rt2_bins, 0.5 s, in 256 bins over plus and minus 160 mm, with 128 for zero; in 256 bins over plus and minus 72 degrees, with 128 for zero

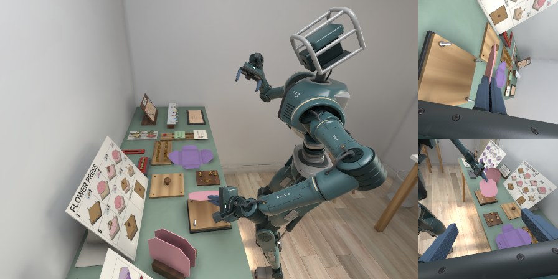R 337 -141 432, 11 87 -47, 92 9 39, 110. L 390 436 147, 72 -52 -47, 19 -50 85, 1. Base. Camera 294 1025 754, 17 -85 -51, -97 -22 5

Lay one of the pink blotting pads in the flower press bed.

0 128 128 128 128 128 128 0 125 127 118 126 128 128 255 128 128 128
